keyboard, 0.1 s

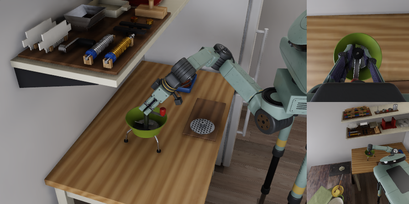R -23 762 1054, -54 81 22, 37 0 93, 28. Base. Camera 945, 0 57 82, 100 0 0

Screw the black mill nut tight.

> a1 f1 z22
